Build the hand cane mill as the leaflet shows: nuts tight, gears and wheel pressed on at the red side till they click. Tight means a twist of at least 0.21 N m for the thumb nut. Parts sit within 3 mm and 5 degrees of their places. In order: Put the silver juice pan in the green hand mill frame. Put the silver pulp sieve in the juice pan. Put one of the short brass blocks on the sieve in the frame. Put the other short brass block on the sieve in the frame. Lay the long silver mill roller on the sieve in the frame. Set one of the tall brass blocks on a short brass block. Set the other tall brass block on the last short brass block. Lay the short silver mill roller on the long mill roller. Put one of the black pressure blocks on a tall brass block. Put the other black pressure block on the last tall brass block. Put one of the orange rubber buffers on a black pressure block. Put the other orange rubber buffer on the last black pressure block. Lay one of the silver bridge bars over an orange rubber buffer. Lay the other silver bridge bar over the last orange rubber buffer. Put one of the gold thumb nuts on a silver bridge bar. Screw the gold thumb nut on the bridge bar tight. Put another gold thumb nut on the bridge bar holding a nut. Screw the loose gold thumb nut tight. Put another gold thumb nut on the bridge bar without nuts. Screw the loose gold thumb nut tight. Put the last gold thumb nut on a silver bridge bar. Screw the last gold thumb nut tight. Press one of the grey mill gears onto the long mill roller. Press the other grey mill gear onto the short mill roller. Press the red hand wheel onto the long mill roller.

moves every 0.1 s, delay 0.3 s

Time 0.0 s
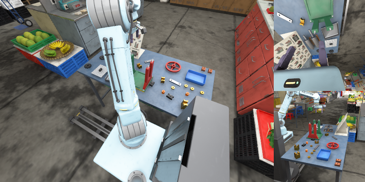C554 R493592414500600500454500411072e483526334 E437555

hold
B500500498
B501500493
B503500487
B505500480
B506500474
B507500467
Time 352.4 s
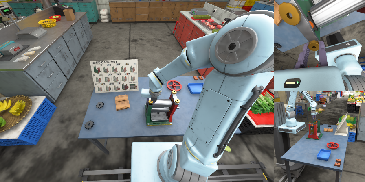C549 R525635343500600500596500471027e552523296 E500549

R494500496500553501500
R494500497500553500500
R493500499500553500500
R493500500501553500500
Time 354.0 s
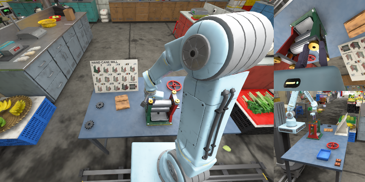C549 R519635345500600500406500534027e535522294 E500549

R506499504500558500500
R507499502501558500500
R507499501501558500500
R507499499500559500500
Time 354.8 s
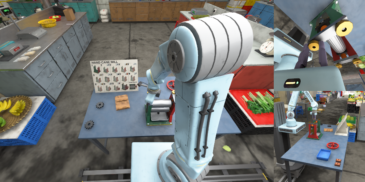C549 R524636347500600500550500587027e528523293 E500549

R502499495500546500500
R501499496500529500500
R501499498500512500500
hold
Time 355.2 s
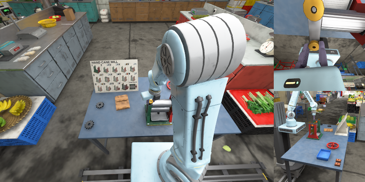C549 R525636344500600499597500523027e525523291 E500549

hold
R501499500500500500515
R501499500500500500513
hold
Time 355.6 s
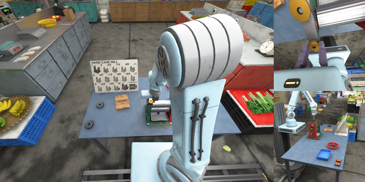C549 R526636344500600499600500505027e523523290 E500549

hold
R500501500500495500500
R502501503500479500500
R502500506500463500500
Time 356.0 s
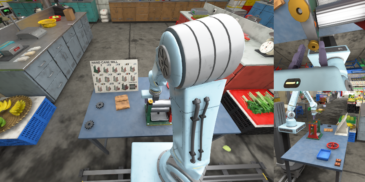C549 R526635344500600499600500505040e523523290 E500549

R499500508500452500500
R496500508500445500500
R494500507500442500500
R492500505500441500500
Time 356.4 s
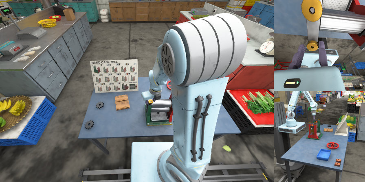C549 R526635346500600499591500542040e525523291 E500549

R491500503500442500500
R490500501500442500500
R490500499500442500500
R491500497500442500500
